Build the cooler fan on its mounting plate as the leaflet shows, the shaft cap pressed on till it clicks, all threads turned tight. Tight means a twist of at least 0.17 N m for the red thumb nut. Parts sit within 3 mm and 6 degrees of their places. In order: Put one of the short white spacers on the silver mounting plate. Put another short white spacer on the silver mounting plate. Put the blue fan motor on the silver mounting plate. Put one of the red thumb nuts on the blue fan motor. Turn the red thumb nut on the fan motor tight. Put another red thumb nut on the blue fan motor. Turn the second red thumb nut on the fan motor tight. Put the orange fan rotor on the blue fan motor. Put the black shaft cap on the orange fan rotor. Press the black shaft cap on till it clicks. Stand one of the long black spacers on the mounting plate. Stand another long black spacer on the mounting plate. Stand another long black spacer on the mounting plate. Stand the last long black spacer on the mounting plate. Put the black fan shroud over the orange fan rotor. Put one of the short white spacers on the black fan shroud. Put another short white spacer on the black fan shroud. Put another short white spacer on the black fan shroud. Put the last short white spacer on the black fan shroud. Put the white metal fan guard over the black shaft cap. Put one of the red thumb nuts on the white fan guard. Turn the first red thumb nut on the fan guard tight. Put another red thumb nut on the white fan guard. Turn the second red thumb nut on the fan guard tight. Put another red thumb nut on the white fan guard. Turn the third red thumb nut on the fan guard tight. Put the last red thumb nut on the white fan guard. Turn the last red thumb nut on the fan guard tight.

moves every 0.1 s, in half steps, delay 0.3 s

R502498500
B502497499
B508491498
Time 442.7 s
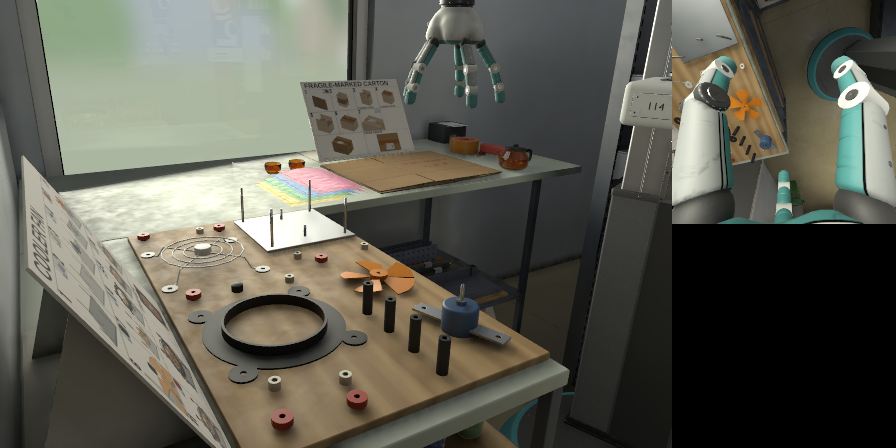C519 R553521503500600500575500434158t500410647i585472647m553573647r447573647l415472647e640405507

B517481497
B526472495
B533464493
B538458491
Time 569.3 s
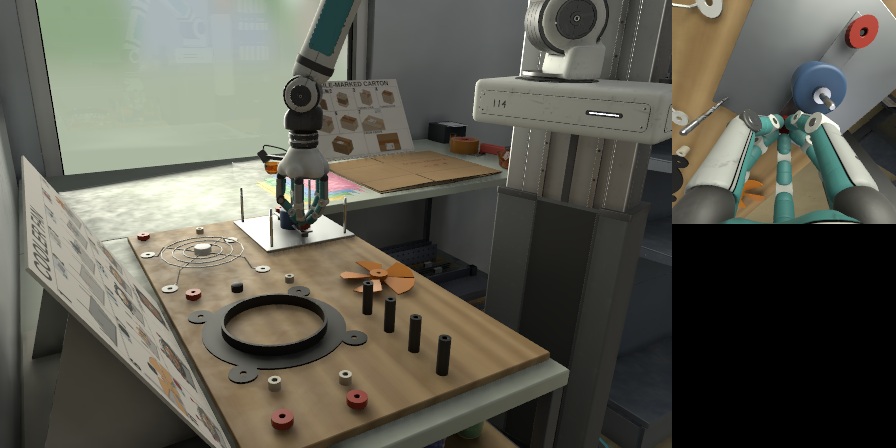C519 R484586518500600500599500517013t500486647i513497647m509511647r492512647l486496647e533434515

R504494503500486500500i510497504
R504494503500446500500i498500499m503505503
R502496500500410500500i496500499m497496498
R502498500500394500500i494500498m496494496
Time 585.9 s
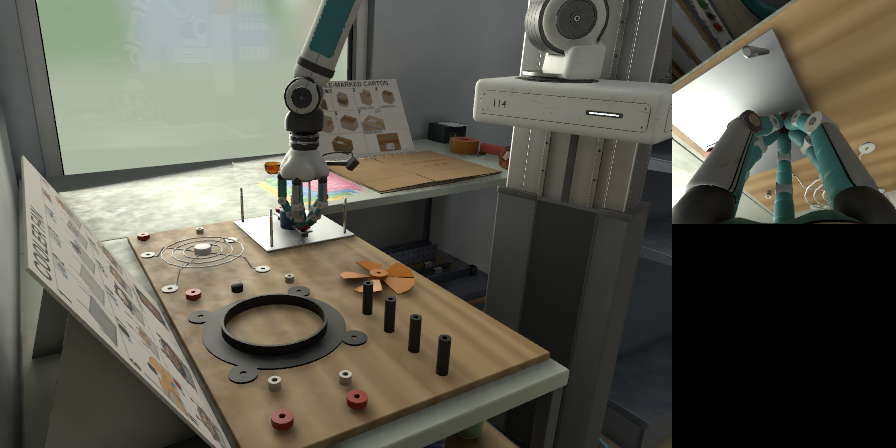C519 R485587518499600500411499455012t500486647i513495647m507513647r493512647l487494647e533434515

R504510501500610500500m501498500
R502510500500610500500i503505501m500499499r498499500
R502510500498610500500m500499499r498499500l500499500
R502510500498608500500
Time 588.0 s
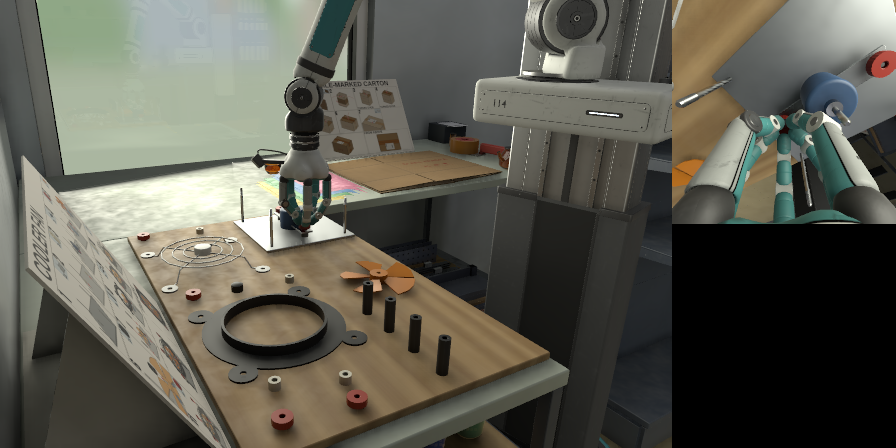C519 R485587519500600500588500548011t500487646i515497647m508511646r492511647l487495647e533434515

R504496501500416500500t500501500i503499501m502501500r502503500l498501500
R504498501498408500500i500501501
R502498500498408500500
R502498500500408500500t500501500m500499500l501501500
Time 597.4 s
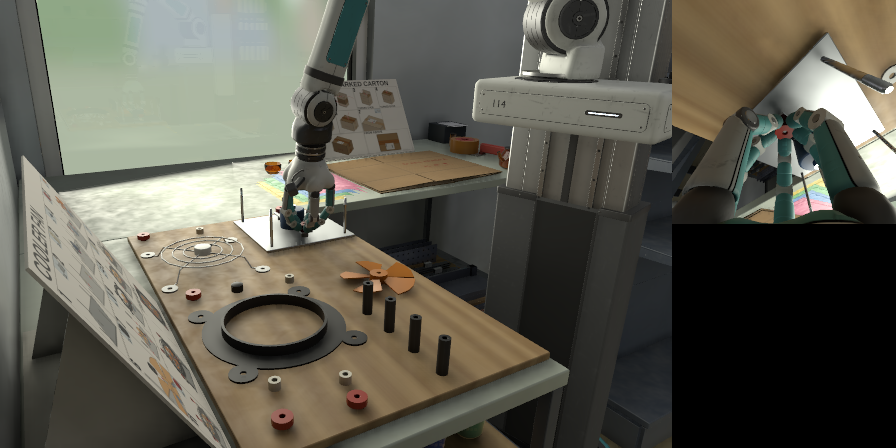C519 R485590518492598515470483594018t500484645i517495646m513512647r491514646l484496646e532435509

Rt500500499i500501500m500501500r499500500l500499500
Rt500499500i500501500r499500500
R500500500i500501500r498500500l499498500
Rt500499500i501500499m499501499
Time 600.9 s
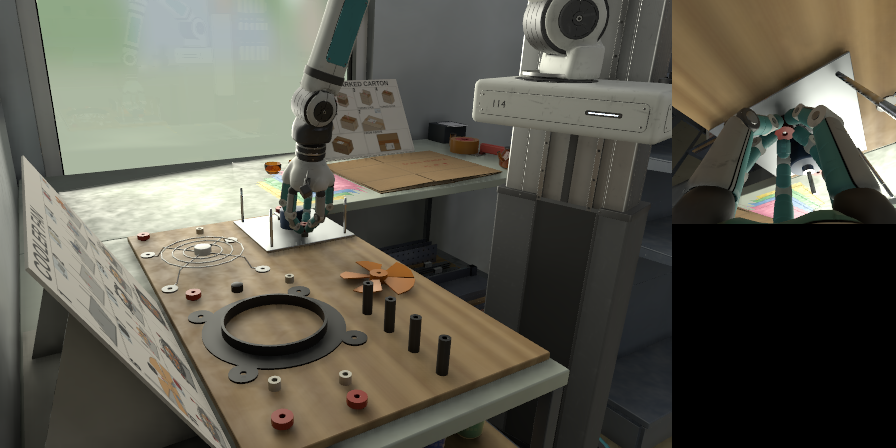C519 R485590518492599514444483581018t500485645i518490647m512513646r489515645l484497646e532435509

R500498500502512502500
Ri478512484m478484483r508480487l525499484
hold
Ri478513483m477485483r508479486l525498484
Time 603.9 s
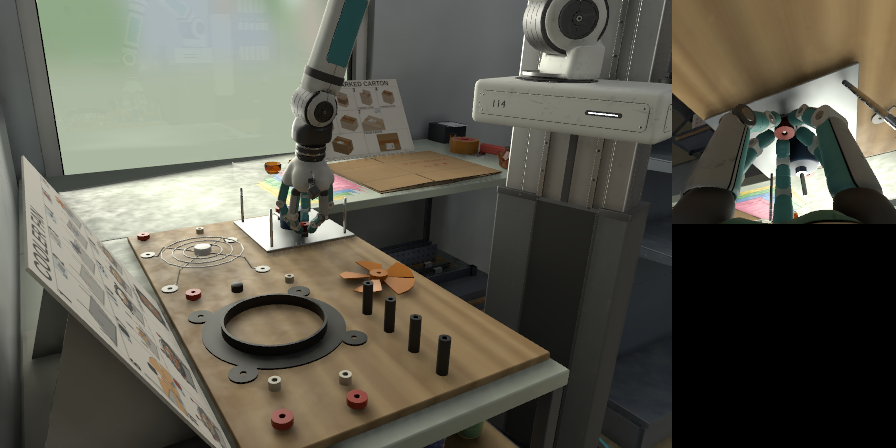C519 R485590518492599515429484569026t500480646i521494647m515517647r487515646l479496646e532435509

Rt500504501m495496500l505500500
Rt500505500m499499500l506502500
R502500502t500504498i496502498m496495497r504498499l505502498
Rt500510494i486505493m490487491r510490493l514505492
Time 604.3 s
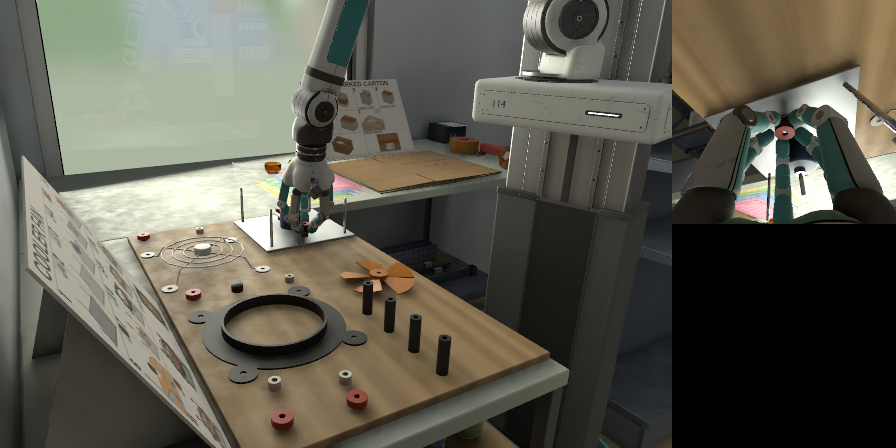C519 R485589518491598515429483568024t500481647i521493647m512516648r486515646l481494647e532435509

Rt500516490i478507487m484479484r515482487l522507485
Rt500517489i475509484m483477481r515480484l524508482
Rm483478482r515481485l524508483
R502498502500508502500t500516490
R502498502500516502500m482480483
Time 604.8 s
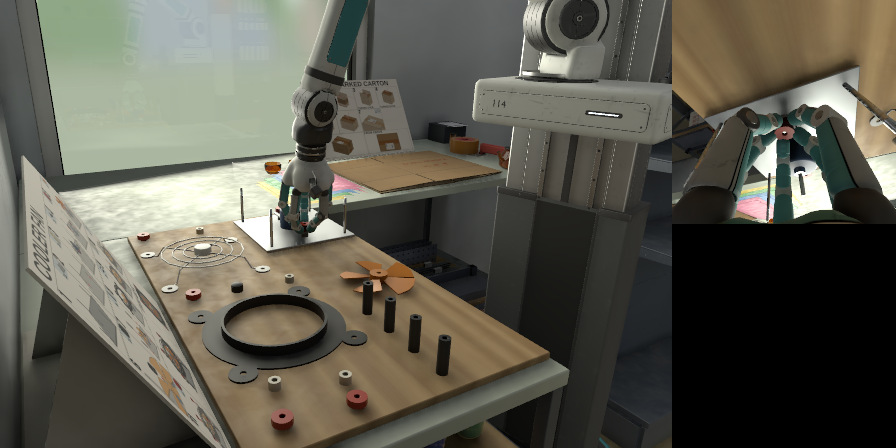C519 R485589518491599515429483568020t500484646i520493646m512515647r488515646l484495647e532435509

R502498502500520502500t500513493i478508487m483483486r512483488l520507487
R502498502500520502500t500515491i477510485m482481484r512480486l522507485
R502498502500520502500t500513492i480510487m483483485r510481487l521505486
R502498502499520504500t500512493i483511489m484485487r508483489l518503489
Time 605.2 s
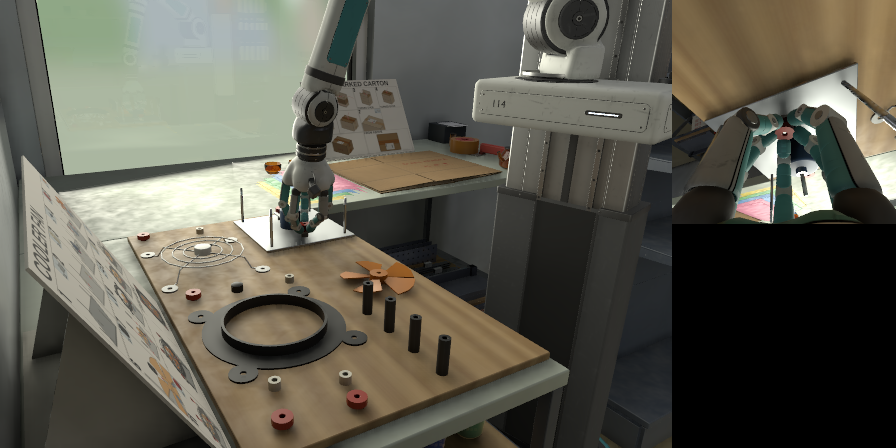C519 R485590518491599514434484573019t500484646i520492646m512513647r489516646l484496646e532435509

R502498502499520504500t500513492i481513487m482483485r509481487l521503487
R502498500500520502500t500512493i484513489m484485487r508483489l518502489
R500498500500520502500t500513493i484506490m482486487r508483489l519502488
R500498500499518504500t500515492i482507489m480484485r509481488l522502487
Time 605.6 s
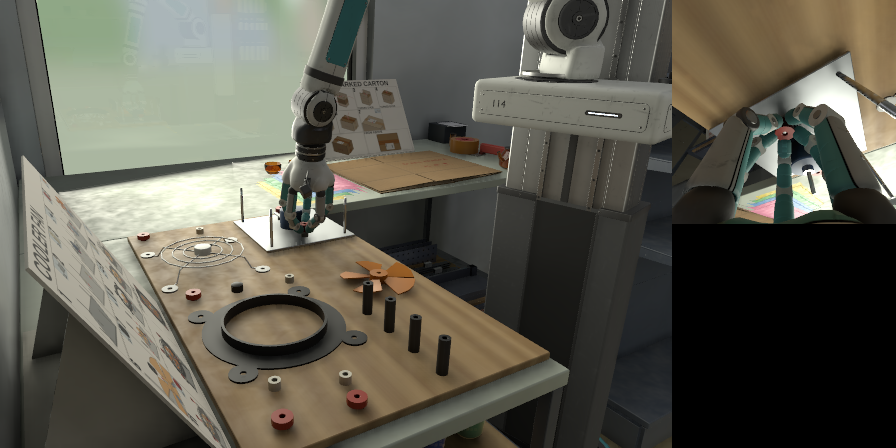C519 R485590518491599514446483582019t500483646i518495645m513513647r489515645l484497646e532435510

R502498500499512504500t500516491i480508487m478483483r510479486l524502485
hold
Rm477484483r509479486l524501485
Rl525500485
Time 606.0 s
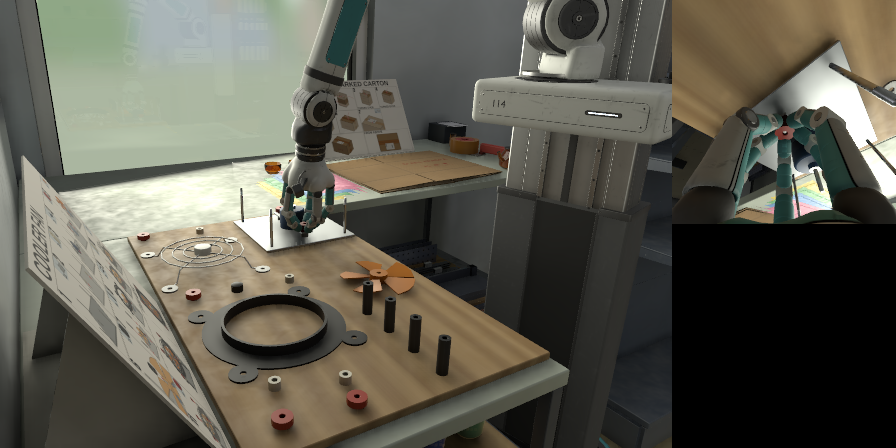C519 R485590518491599514457483589019t500484646i517495645m513512646r490515645l484498646e532435509

R502498500502502500500
R502498500500510500500m476484483
R502498500500518502500
R502498500499522504500t501515491i481509488m475485483r509479486l525499485
R502498500499522504500t501515491i482510488l526498485
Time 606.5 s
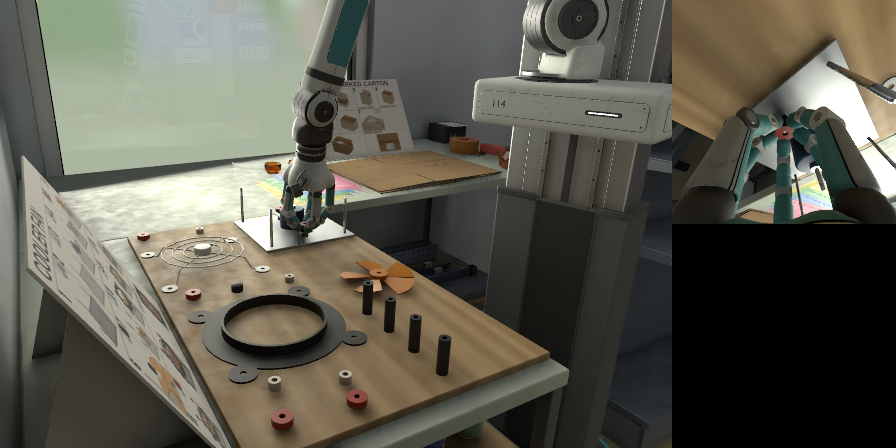C519 R485590518491599515458483589018t500484645i517495645m513512646r489514645l484498646e532435509

R502498500499522504500t501515491i482511488m474486482l526496484
R500498500499520504500t501512494i486508491m482486487r508484490l519501489
R500498502499514504500t500504498i495504497m493496496r502494497l507499497
Rt500499500i500501500m499500500r499500500l500499500
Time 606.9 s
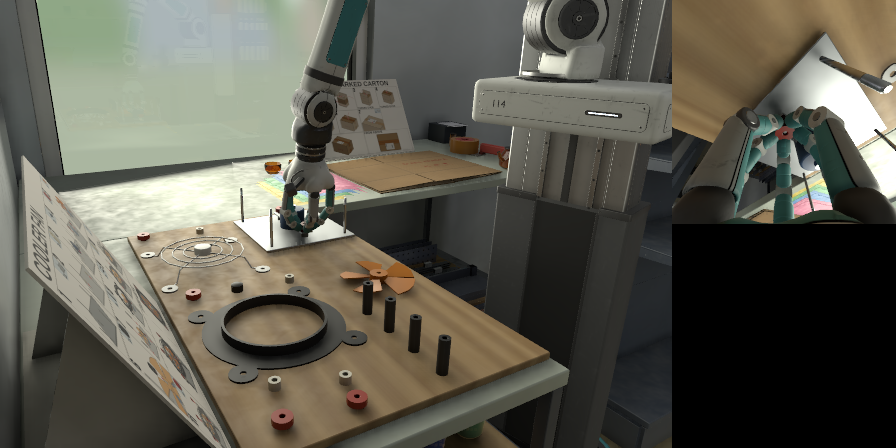C519 R485590518492599515472483595018t500484645i516493645m513512647r489514645l484499646e532435509

Ri500501500m499501500r499500500l499498500
R500498500t500499500i500501500m499501500r499500500l499498500
Ri501501499m499502499r499500499
Rt500498499i502500499m500503499r498501499l499498499
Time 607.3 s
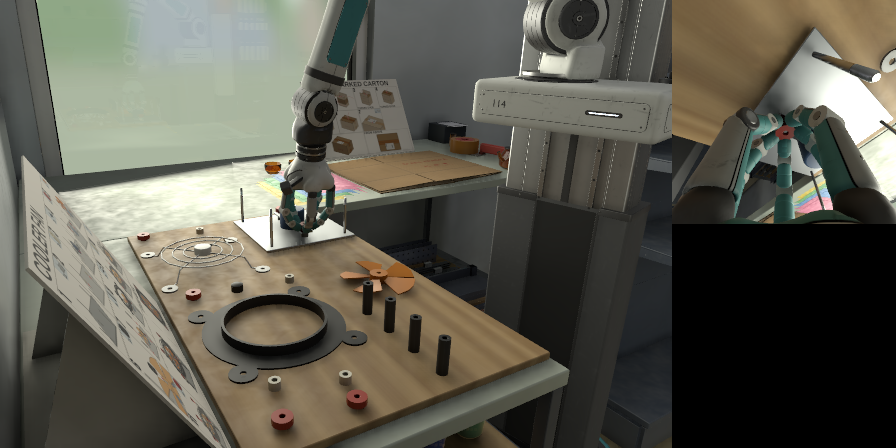C519 R485590518491599515479484596021t500483646i518492646m515512647r489515645l483500646e532435509

Ri503500499l499498499
Rt500498500i502500500
Rt500499500i500501500
R502498502500494498500i498501500r501499500
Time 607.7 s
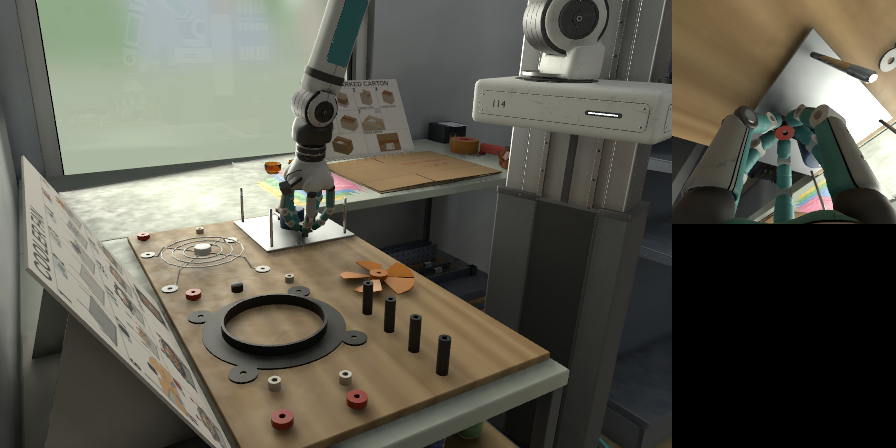C519 R485590518491598515480483596023t500482646i518492645m515514646r488516645l481499646e532435509

R502498502503468494500m500502501r501498500
R502498500506440491500
R502498500506424489500r501499501l499500501
R502498500506426489500
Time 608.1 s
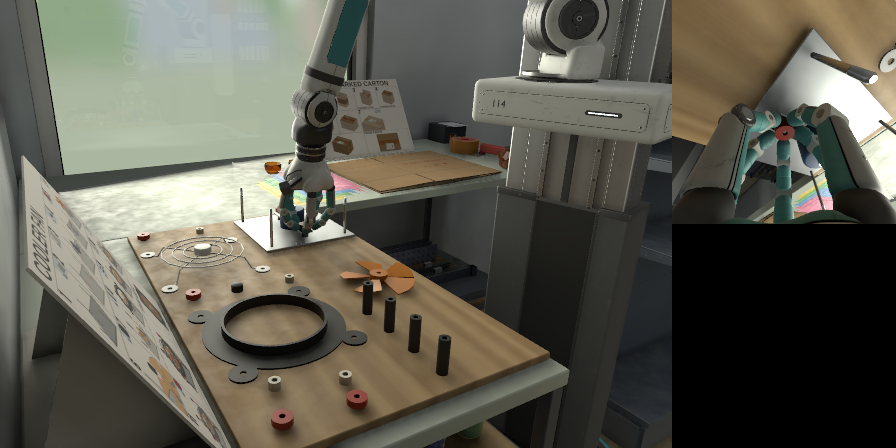C519 R485590518492598515475483595025t500480645i519493645m515515646r487516645l480497645e532435509

R502498500503454492500
R504500501500482498500i499499500
Ri497498500r502501499
R502500500500500500500t500499502i502497502m497500500r502503501l502497501
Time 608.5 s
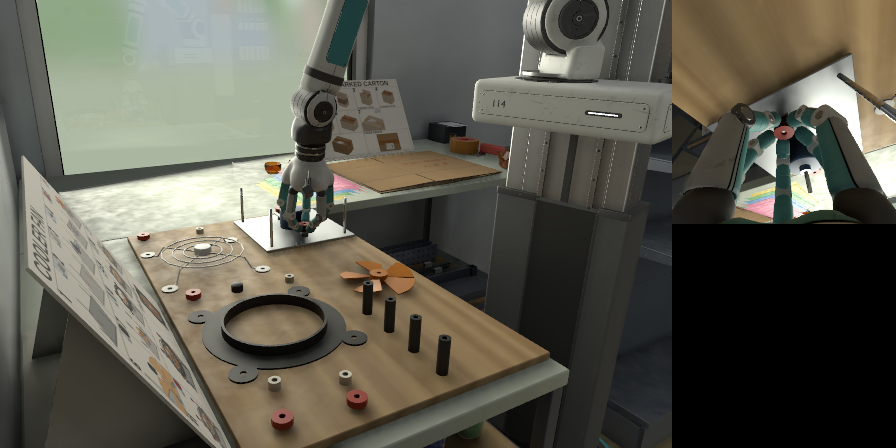C519 R485589518491598515434483573025t500480645i519494645m515516647r487516646l480497646e532435509

Rt500502502i502498501m495497500r501503501l506498500
Rt500503501m495497500l506499500
Rt500505500m497498500l506501500
Rt500506499m499500499l501500499
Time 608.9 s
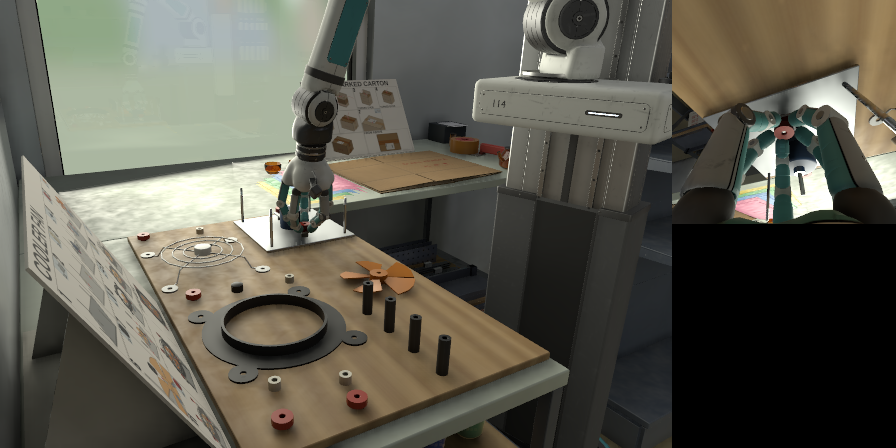C519 R485589518491598515429483568025t500479646i521493646m514516647r487515646l480495647e532435509

Rt500507496i491503496m492491494r507494496l511503494
Rt500512492i482506490m486483487r512486490l520506487
Rt500517489i476508486m482476482r516479484l526508482
R502500502500502500500m483478483
R502498502500508500500i477508485
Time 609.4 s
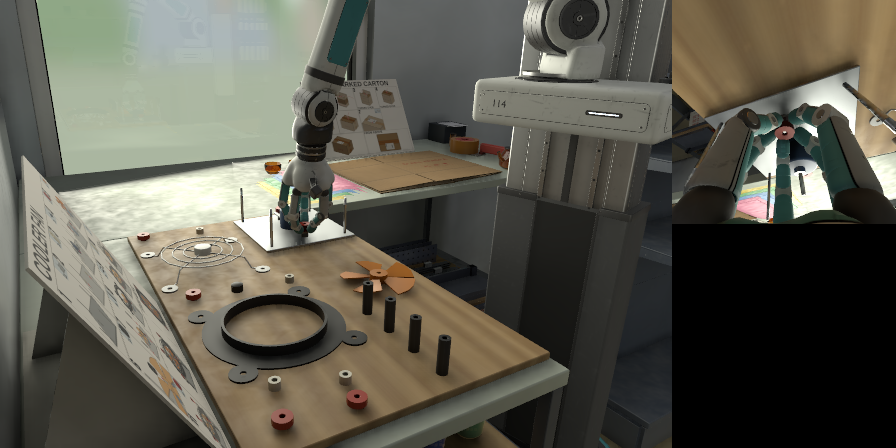C519 R485589518491598515429483568022t500483647i521493646m512516647r487516646l483495647e532435509

R502498502500516502500i477509485m482480483r514481485
R502498502499518504500t500513492i480508488m484483486r512483488l521507486
R502498502499520504500t500512494i483509490m485486489r510484490l519506489
R502498502500520502500t500513492i481510488m482485486r510482488l521506487
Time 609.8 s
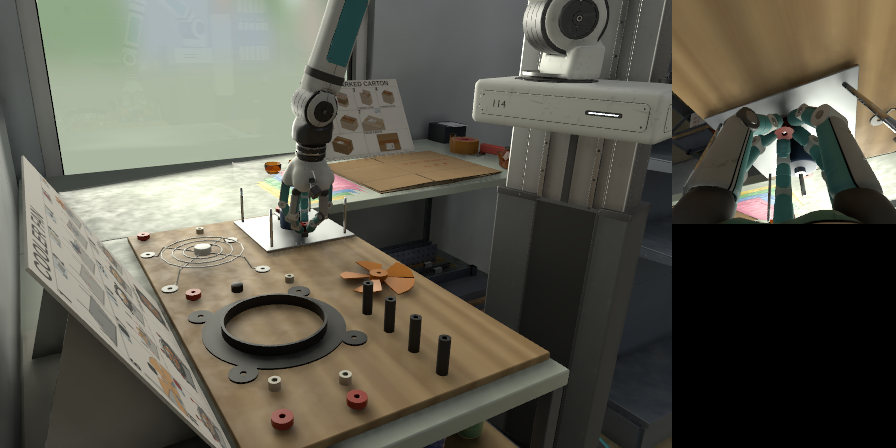C519 R485590518492599515431484571019t500484646i520492646m512513647r489515646l484495646e532435509

R502498500500520502500t500515491i479512486m480483484r511479486l524506485
R502498500500520502500t500516490i479513485m479482483r511478485l525505484
R502498500499520504500i480509487r510478485
R502498500499520504500i485507490m478482482r509477484
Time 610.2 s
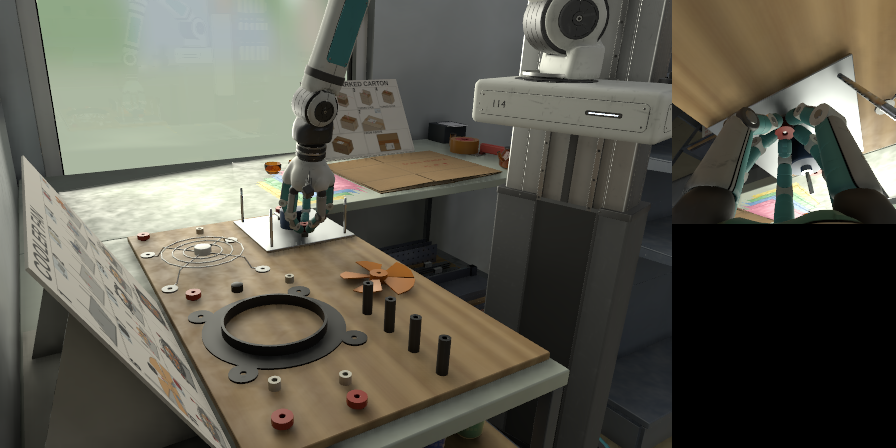C519 R485590518491599514441483579020t500483646i519491646m513513647r490516646l484497646e532435509

R502498500499520504500
Rm477483483l525502484
Ri485509491r508476485
hold
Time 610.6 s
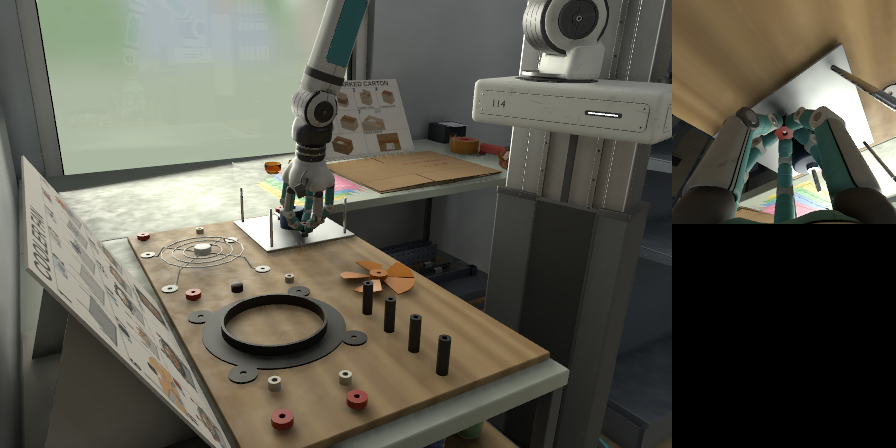C519 R485590518492599515455483587019t500484646i516494644m513512647r491516645l484498646e532435509

Ri486510490m476484482r508476484l526500483
R502498500500504500500
R502498500500510502500m475485483r511479485
R502498500497518504500
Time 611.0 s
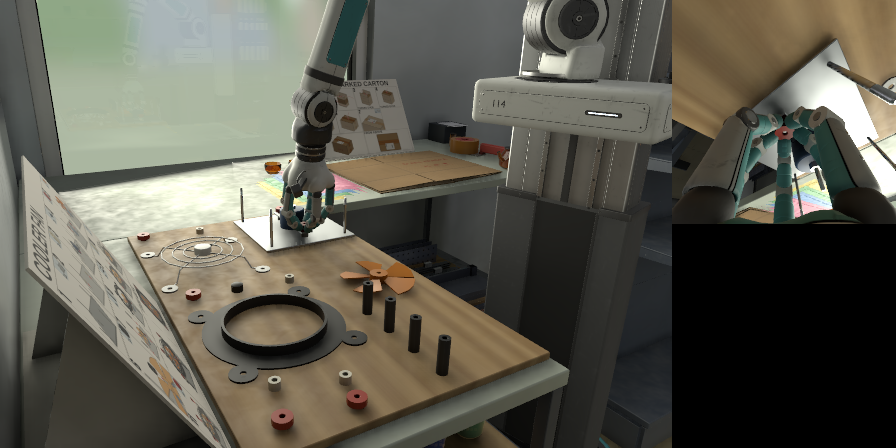C519 R485590518492598515457483589018t500484645i516494644m513512647r488513645l484498646e532435509

R502498500497520504500i486510490m475485482r512481486l526499484
R500498500499522504500
R500498500499522504500i486512490m474485482l527496484
R500498500497522504500t500512494i489509493m482485487r509485490l520501489
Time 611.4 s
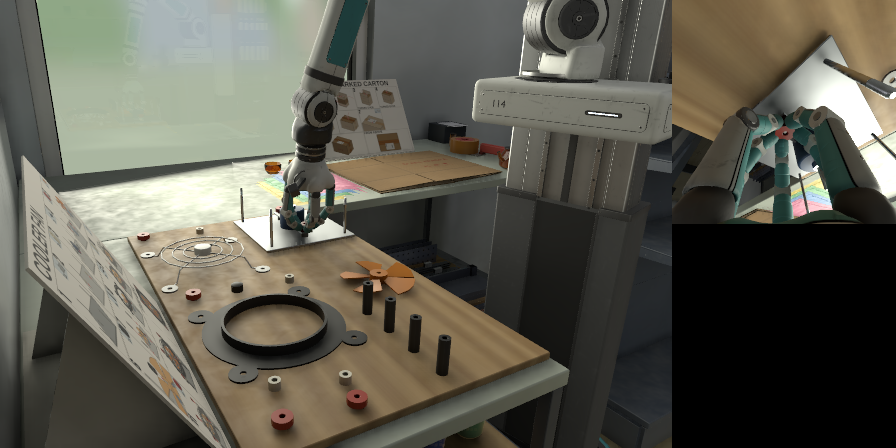C519 R485590518492599515466483593018t500484645i516493644m513513647r488512645l484499646e532435509

Rt500504498i496504498m493496497r503494497l507499497
Rt500499500i500501500m499500500r499499500l500499500
Ri501501500m499501500r498499500l499498500
Rt500499500m499501500r498499500
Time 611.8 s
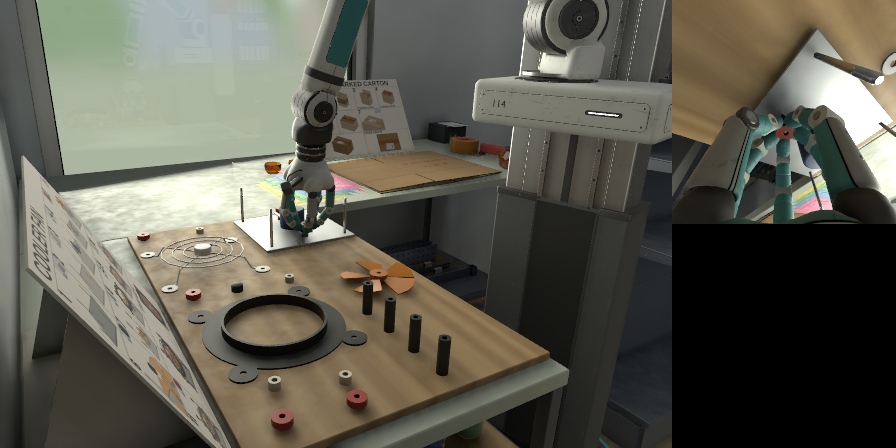C519 R485590518492599514478484596018t500484645i516492644m514512647r489514645l484500646e532435509

Ri502501499m499502499r499499499l500498499
Rt500498499i503501499m500503499r498500499l499498499
Rl499497500
Rt500498500r499500499l500497500
Ri500500501
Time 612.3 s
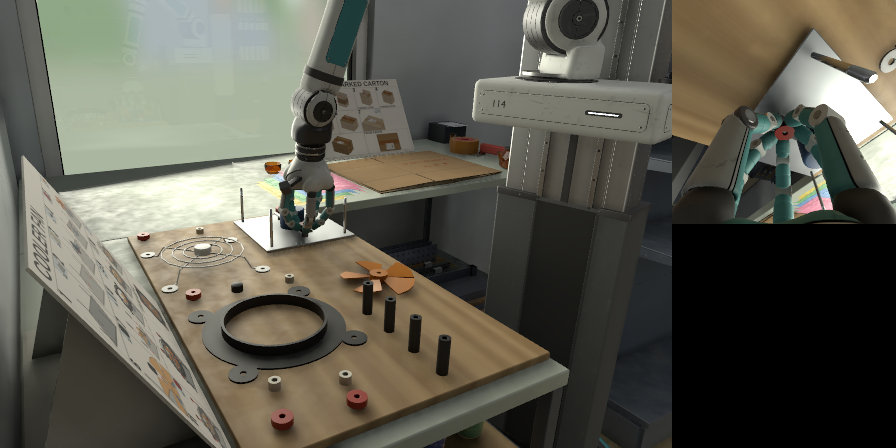C519 R485590518492599515479484596022t500482646i518492644m514514647r487515646l481500646e532435509

R502498502502496500500i498500501m501503501
R502498502503468496500i497501500
R504498501506438491500t500501500i497501500
R504498501506424489500m500501500r501500500l500501499
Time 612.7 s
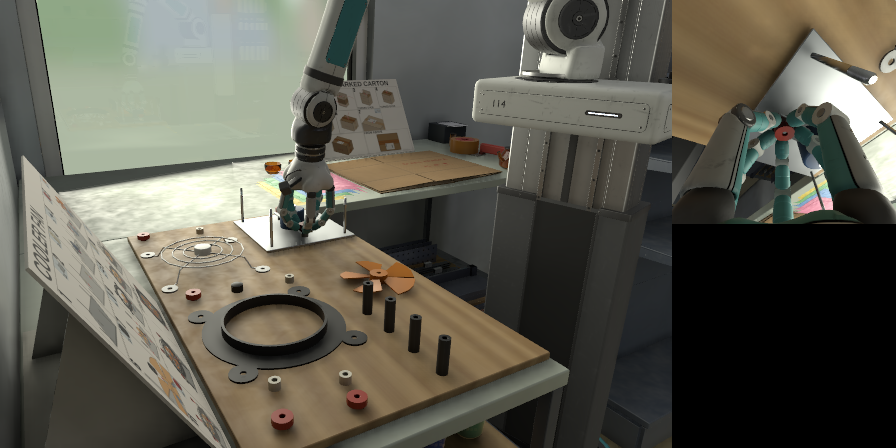C519 R485590518492599515479484596024t500480645i520492644m514514646r486515645l481497646e532435509

R502498500506428489500m500499500l500501500
R502498502503454492500l500501500
Ri496499498r501499500l501502500
Ri495498498r502500500
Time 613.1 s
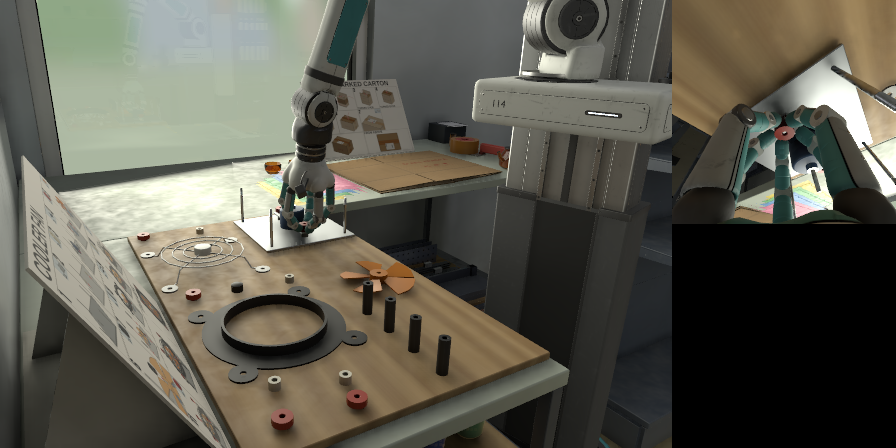C519 R485590518491598515445483581026t500481645i518494645m515517647r486515645l481496646e532435509

Rt500499501i500498501m496500500r501505502l500497500
Rt500500501i501498501m494497500
Rt500498501
Rt500499500i499499500m498499499r501503501l501499500
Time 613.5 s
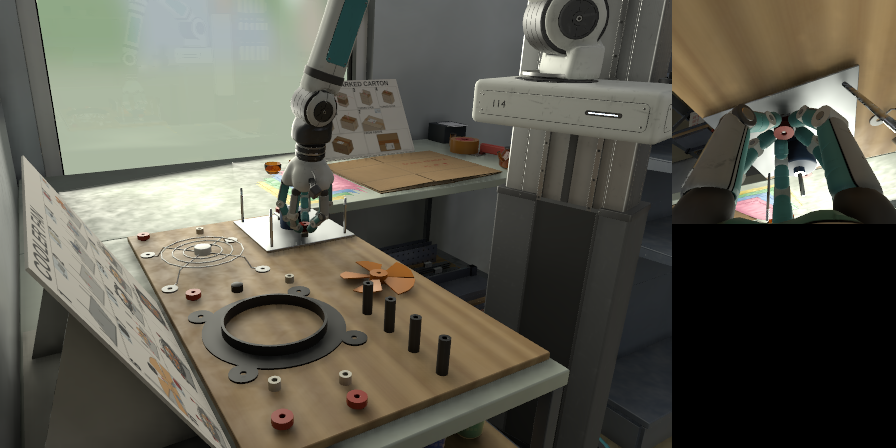C519 R485590518491599515429484568025t500481645i520495646m515516647r485514645l480497646e532435509

Rt500506497i490503495m493491493r507495496l510503495
Rt500514493i481506490m488484488r513488491l518506490
Rt500517490i475508484m484479483r516483486l523508485
Rt500515491i476505485
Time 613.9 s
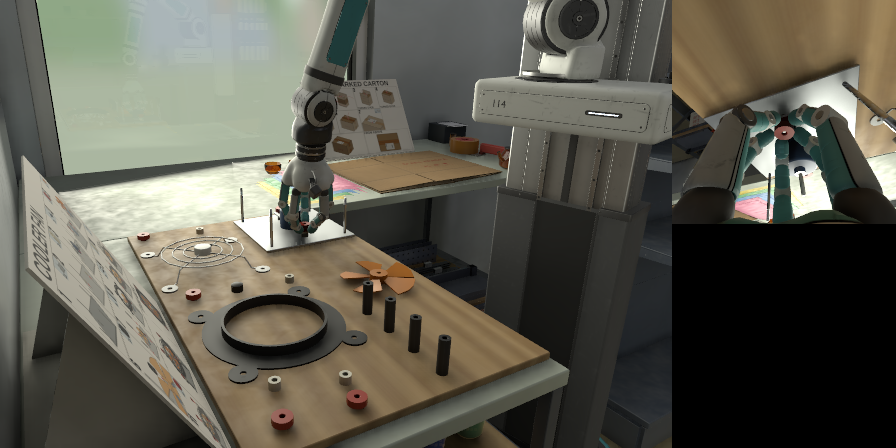C519 R485589518491599515429484569024t500479646i521493647m512515647r486515646l481494646e532435509

Rm484481484l521508486
R502498500500506500500i477501486m484482485r514485488
R502498500500514502500
R502498500499518504500i476501486m483483485
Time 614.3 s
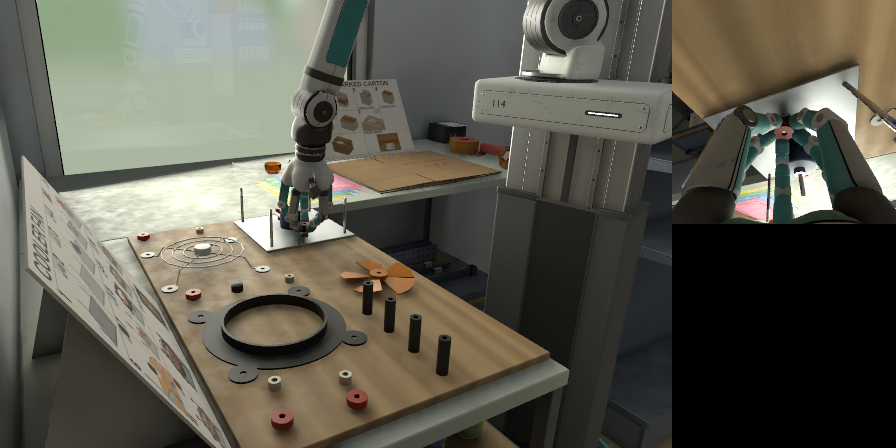C519 R485590518491599514429484569019t500483645i519498646m512513646r488513644l484494645e532435509

R502498500499520504500
R502498500500520502500
R502498500500520502500i477502486r511483488
R502498500499520504500
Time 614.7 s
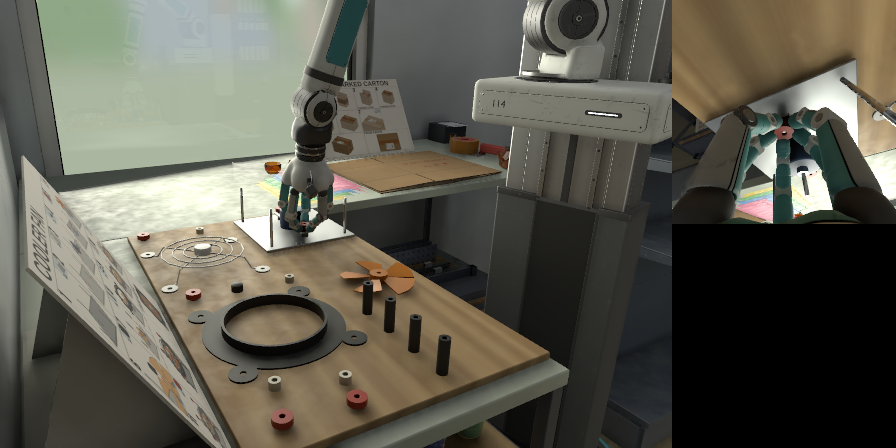C519 R485590518491599514437483576019t500483645i518496646m512513646r489514644l484495645e532435509

R504498501499520504500m481484484r510481487l521505486
R504498501500520502500
R502498500500518502500t500514492i479505486r509480487l521503487
R502496498500512502500
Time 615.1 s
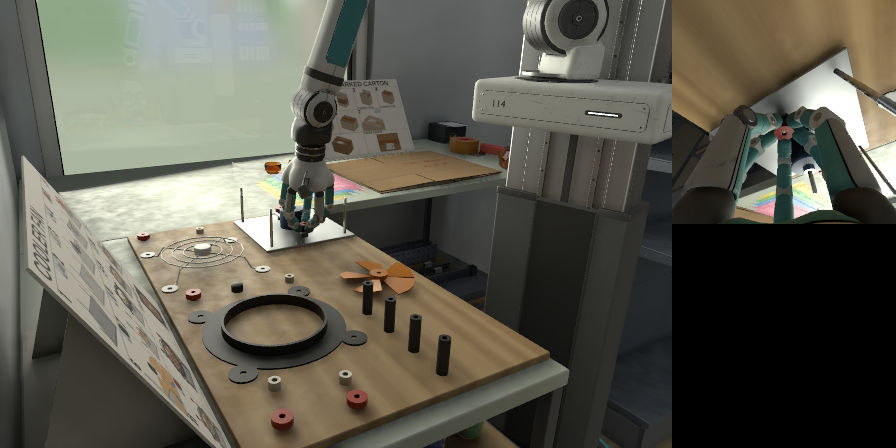C519 R485590518491599515447483583019t500483645i517494645m512513646r490515644l483497645e532435509

Ri480508487m480486485r508480487l522501487
hold
Ri481509487m479486485r508480487l522500487
hold
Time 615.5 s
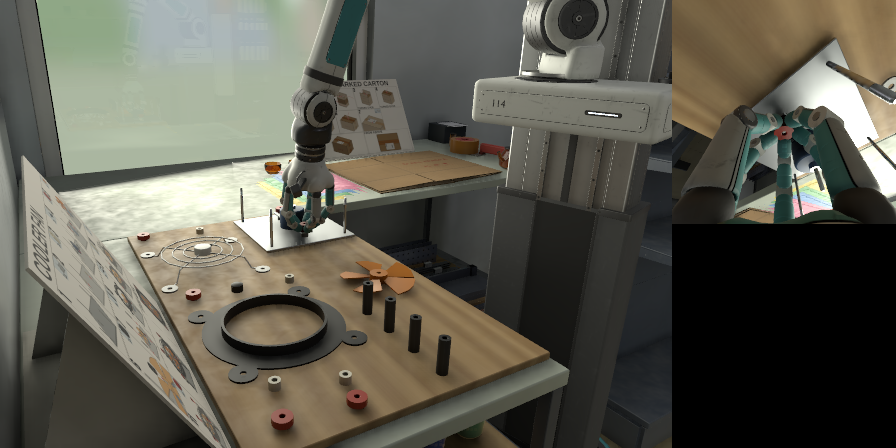C519 R485590518492599515458483589019t500483645i516493645m512512646r490515644l483498644e532435509

R502496500500508502500m479487485l523499487
R502496500499516504500
R502496498497520504500i482510488m478487485r508480487l523498487
R502496498497520504500
R502496500499522504500l523496487
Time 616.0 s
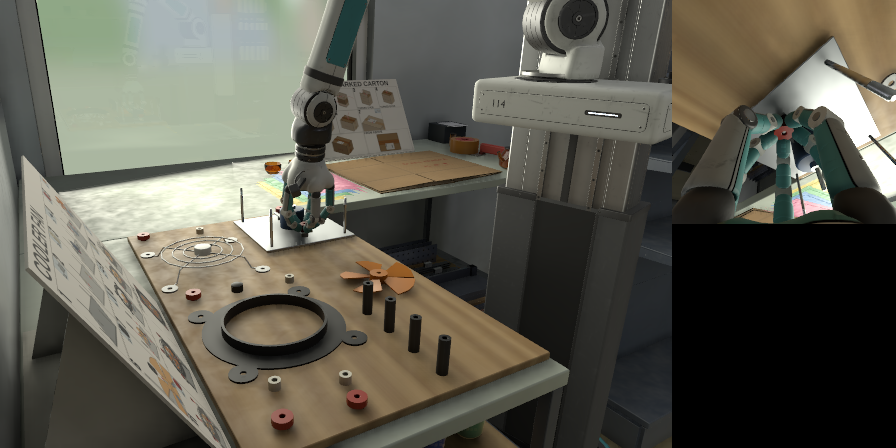C519 R485590518491598515463483591018t500483645i516493645m512512646r489513644l484498644e532435509

R502496500499520504500t500510494i486508491m485487489r507486491l517501491
R502496500500514502500t500504498i495504497m494497497r502495497l506499497
R502496500500502500500t500500499i500501500m499500500r499500500l500499500
R502498498503470496500t500499500i501501500m499501500r499500500l499498500
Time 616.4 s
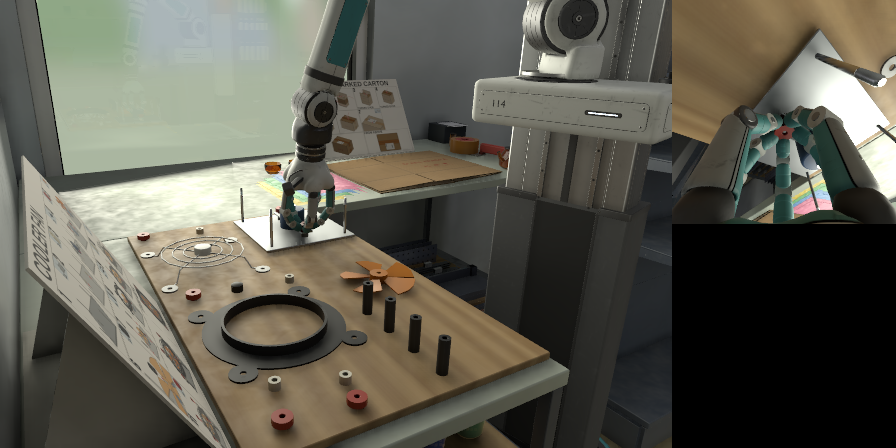C519 R485590518491599515476484596018t500483645i516492645m513512646r489513644l484499644e532435509

R502498500506440491500m499501500r499500500
R502498500508426489500l500498500
R502498500506428489500m499500499
R502498500503454492500l501500499
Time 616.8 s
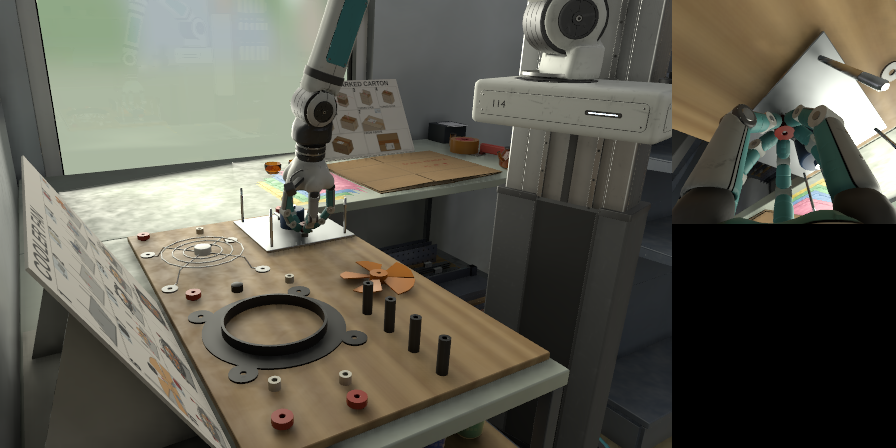C519 R485590518492599515457483589022t500481645i517492646m514514647r487514645l482498645e532435509

R502498500500482498500l501501499
R502498500500496500500t500501499i496498498m499498499r503500499
Rt500499501i500499500m498502500r501504501l498498501
hold
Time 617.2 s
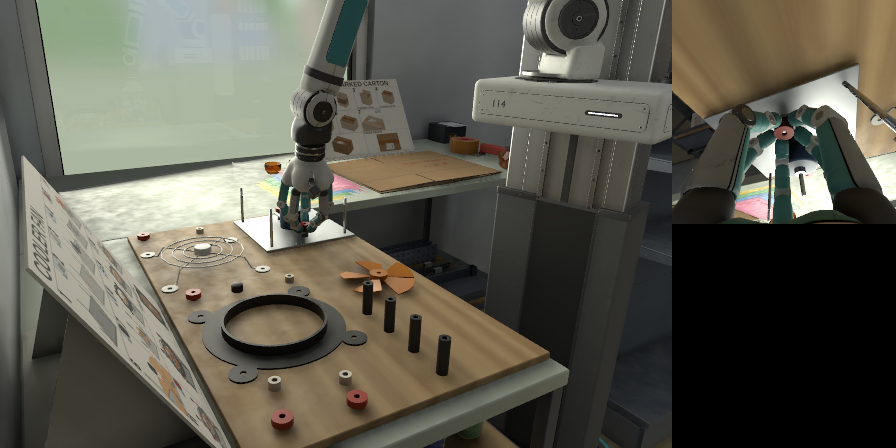C519 R485590518492599515429484568023t500481645i520494646m513514646r486514645l481496645e532435509

Rt500503499i491502496m493494496r506497497l507501497
Rt500510494i482505490m488486490r512489491l517504491
Rt500515491i476507485m485480485r516483487l522507486
hold
Ri477503486m485483486
